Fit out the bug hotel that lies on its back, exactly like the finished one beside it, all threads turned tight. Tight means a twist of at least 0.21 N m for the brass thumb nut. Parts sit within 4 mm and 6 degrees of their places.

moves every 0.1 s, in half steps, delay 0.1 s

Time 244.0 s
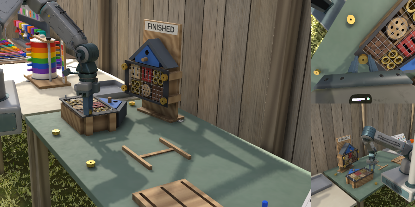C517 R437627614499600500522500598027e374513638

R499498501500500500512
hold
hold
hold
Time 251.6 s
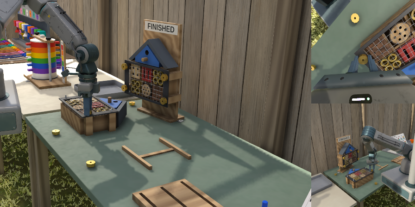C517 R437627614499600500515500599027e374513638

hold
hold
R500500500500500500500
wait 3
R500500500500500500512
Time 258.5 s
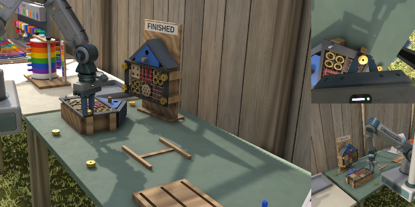C517 R437627614500600500439500421027e384500628

R500498500501618499500
R500498500501618499500e478522517
R499498499501618499500
R499498499500618497500
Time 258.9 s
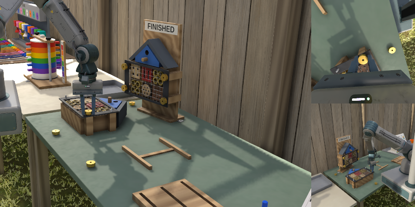C517 R437627614499600499400499496027e380505633

R500498500500618497500e481520515
R500498500500618497500
R500498500500616497500e484520512
R500498500501608499500
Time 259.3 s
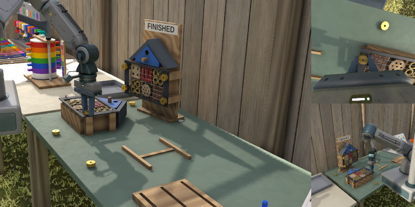C517 R437628614499600499433500574027e377509636

R500498500500594497500e487514509
R500498500500560497500
R500498500500524500500
hold
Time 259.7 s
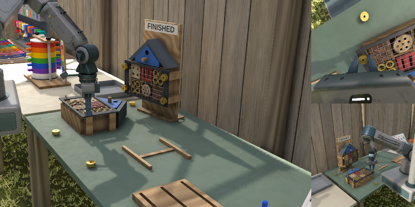C517 R437628614499600500483500599027e375512638

R499498501500500500500
R499498501500500500512
hold
hold
hold
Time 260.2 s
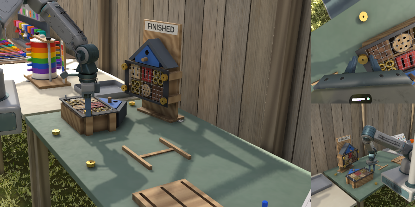C517 R437627614499600500484500599039e375512638

R500500497500498500500
R500500497500476500500
R500500500500448500500e503496497
R500500500500426500500
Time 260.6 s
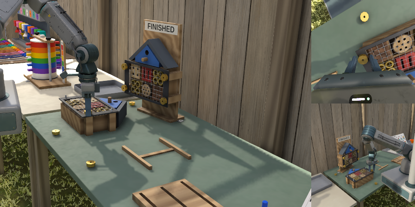C517 R437627614499600500477500597039e375511637

R500500500499414499500
R501500499499408499500e506488492
R501500499499406501500
R500500500499406501500e510486491
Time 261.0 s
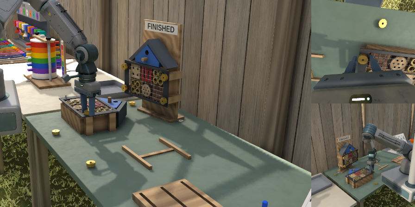C517 R437627614500600499426500567039e376509636

R500500500500406500500
R499500499500414500500e510486491
R501498499500426500500
R500500500500452500500
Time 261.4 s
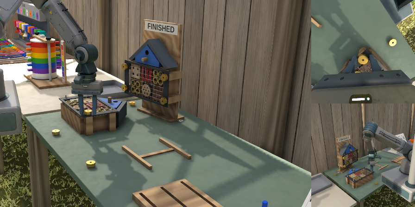C517 R437627614500600499400500505039e379506634

R500500500500480500500
hold
hold
R500500500500500500481
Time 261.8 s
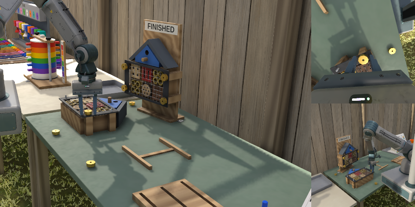C517 R437627614501600500401501483039e380505633

hold
hold
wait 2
R500500500500502500490
R500500500500504500500
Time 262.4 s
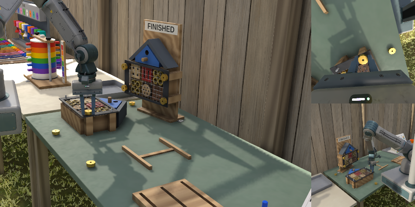C517 R437627614500600500401500483027e380505633

R500500500500514500500
R500500500500524500500
R500500500500528500500
R500500500500530500500e493510507
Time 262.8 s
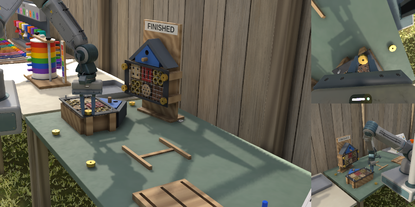C517 R437627614500600499400500496027e379505633

R500500500500530500500
R500500500500530500500
R500500500500524500500
R500500500500518500500
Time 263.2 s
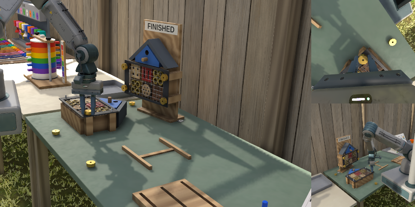C517 R437627614500600499401500516027e378506634

R500500500500494500500
hold
R500500500500492500500
hold
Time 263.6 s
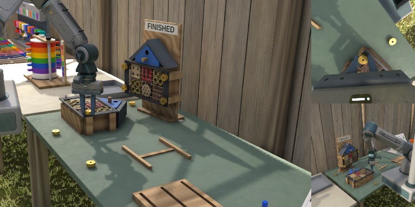C517 R437627614500600499401500516027e378506634

hold
R500500500500510500500
R500500500500522500500
R500500500500528500500
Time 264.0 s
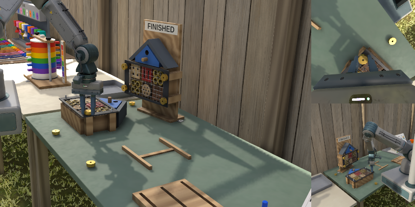C517 R437627614500600499402500520027e379506634

R500500500500530500500
R500500500500532500500e493510507
R500500500501532499500
R500500500501532499500
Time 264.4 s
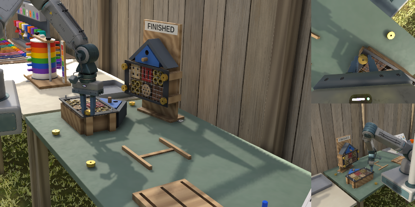C517 R437627614499600499408500539027e378507635

R500500500500530500500
R500500500500522500500
hold
hold
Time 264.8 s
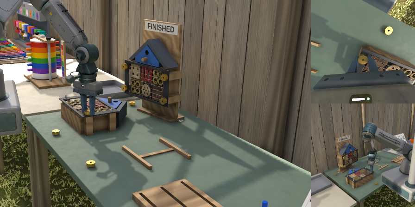C517 R437627614499600499414500552027e377508635

R499500499500506500513
hold
hold
hold
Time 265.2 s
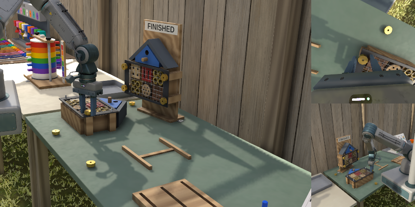C517 R437627614499600499416500554040e377508635

R500498500
R500490500
R500476500
R501456499e481474488
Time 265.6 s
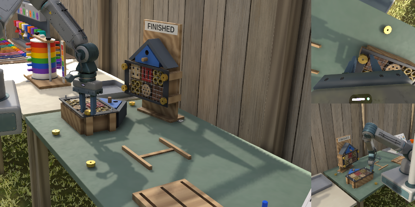C517 R437626614499600499416500554040e377508635

R501440499e471466483
R504438496500498500500e477464480
R512446489500494500500
R527464476500486500500
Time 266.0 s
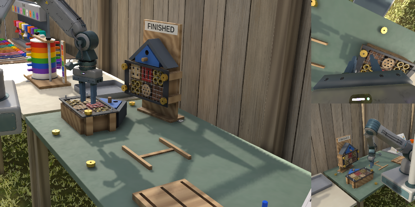C517 R438614613500600500415500553040e372501631

R539478459500476500507
R544492444500468500500
R541500436500464500500
R536506432500464500500e562496479
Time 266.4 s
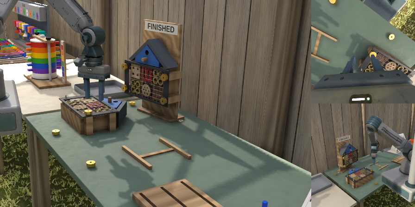C517 R446610604500600500407500536047e380496627

R533510429499464499500
R528516429497462500500
R523516428499462501500
R519518426500464500500
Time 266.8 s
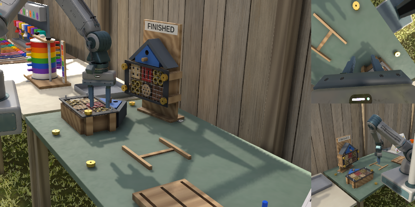C517 R452613589500600499400500509047e393495621

R514520426500464500500e563498462
R510522424500462500500e561502463
R507522424500462500500
R501524424500462500500
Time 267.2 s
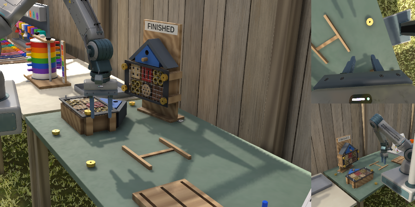C517 R455617573500600500402500482047e407494613

R497528422500462500500
R491532424500464500500
R485536424499464501500e559516449
R482544430499466501500e559524452
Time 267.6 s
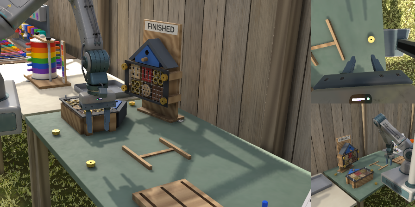C517 R454623557500600500410500456047e420495601

R479552441500470500500e559530452
R481552458500480500500
R486548475500490500500
R493536490
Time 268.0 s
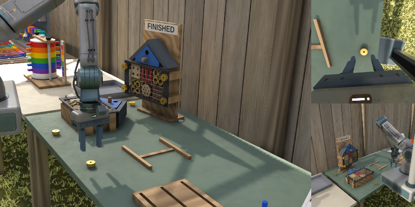C517 R450634546500600500420500440047e433501591

R497522497500498500500
R500510500
hold
hold
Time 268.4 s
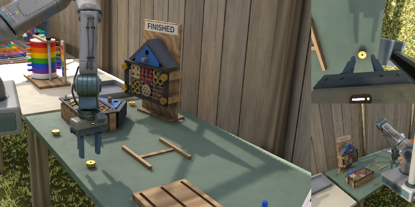C517 R449638545500600500421500439047e437505590

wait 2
R500500500500494500500
R501504501499486499500
R503510503499474499500
R503518503499468501500
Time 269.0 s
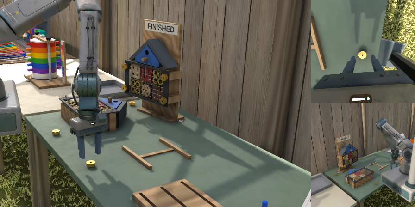C517 R450639545500600500424500435047e437506590

R503530500499474501500
R501538499500484500500
R500532500
R500520500500498500500
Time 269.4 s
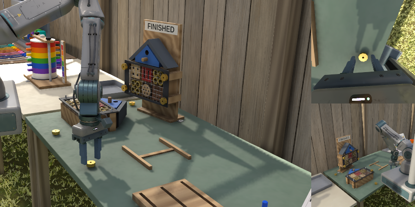C517 R450645545500600500437500423047e440511591

hold
R500504500
hold
R500502500500500500472
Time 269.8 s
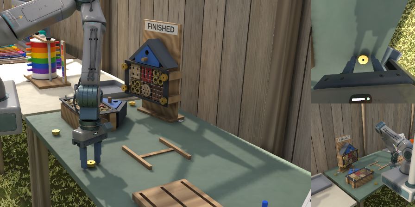C517 R450647545500600500438500422047e441514591

hold
hold
hold
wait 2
R500488500
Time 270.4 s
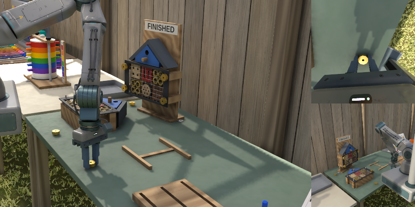C517 R450648545500600500438500422029e441514591

R500474500
R499450501e473456503
R500428503e459438505
R501412513500496500500e443424508
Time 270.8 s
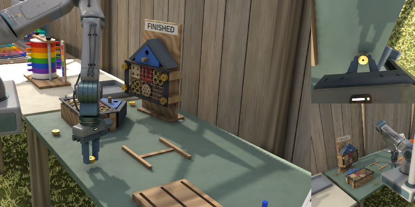C517 R450642545500600500438500422029e438509591

R502408526500490500500e428422516
R503418548500480500500e419434530
R506432570500470500500
R509448581499464501500
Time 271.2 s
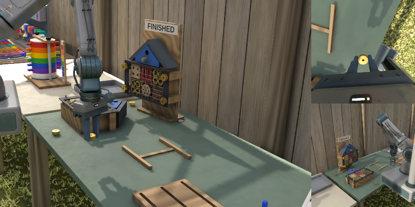C517 R450624551501600500444500417029e424493594

R510462585500462500500
R510472591500462500500
R510476591500462500500e447490537
R510480591500462500500e453496534
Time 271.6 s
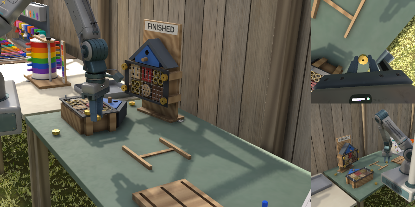C517 R452615569501600499469500405029e409486602

R510482591500464500500e458498528
R510484591501464501500e462500524
R507486591501462501500e468504524
R508490590500462500500e472506523
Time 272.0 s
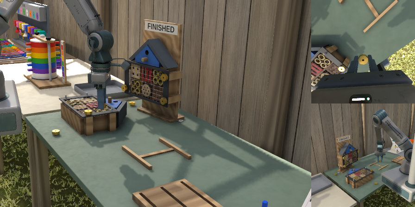C517 R454610589500600499496499400029e399486609

R508492590501462499500e478508523
R508494590501462499500
R510498588500462500500
R509502581500464500500
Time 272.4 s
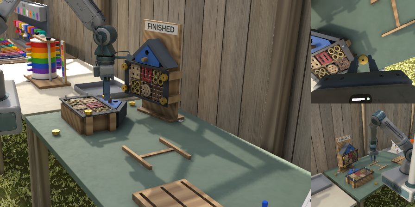C517 R456609608501600500524500403029e394488614

R508508574500468500500
R507516558500476500500
R505522544500482500500
R504522526503490500500
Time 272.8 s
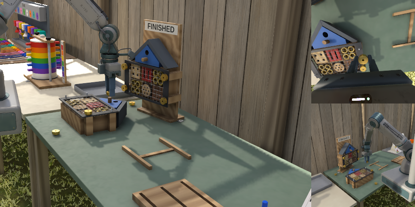C517 R458610624500600499546499411029e393492619

R502518509
R501510501
R500502500500500500500
hold
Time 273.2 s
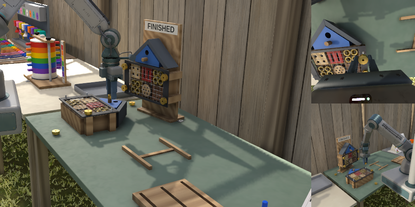C517 R458614627500600501550500414029e395494620

hold
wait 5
R500502500
R499504499
R499506499e498508507
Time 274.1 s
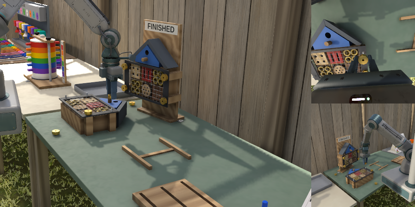C517 R458614627500600500550500414029e395495620

R499508499
R497512500
R499512499
R499510499
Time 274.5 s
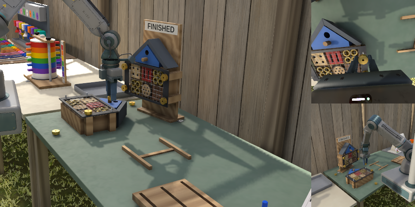C517 R458616627500600500550500414029e395496621

R499510499
R500510500
R500510500
R500510500
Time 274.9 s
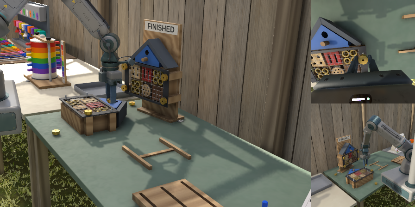C517 R458619627500600500550500414029e397497622

R499512499
R499512499
R500510500499500501500
R500508500
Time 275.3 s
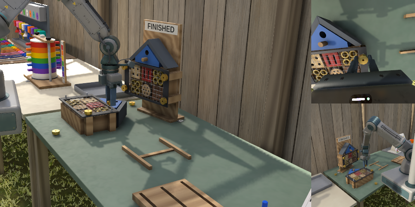C517 R458621627500600500550500414029e398498622

R500508500
R501508499
R501508499
R500508500
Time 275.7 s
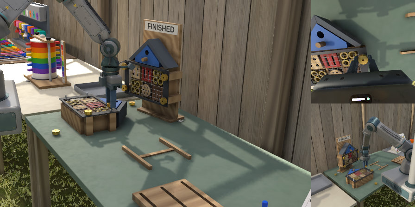C517 R458623627500600500550500414029e399500623

R499508501
R500510500
R500514500
R500500500
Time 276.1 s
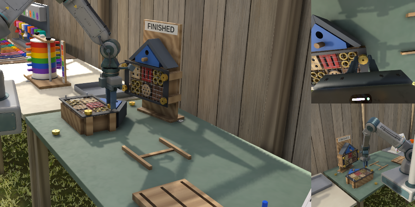C517 R458624627500600500550500414029e399500623

hold
hold
hold
hold
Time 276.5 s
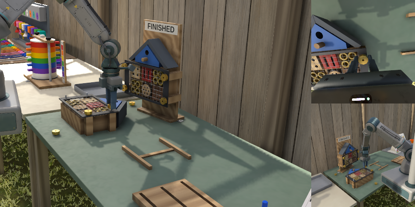C517 R458624627500600500550500414029e399500623

hold
R500490500
R500478500
R501464501
R503456503
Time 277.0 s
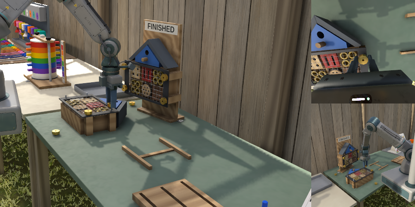C517 R458622627500600500550500414029e398499623

R503462500
R503476500
R500490500
hold
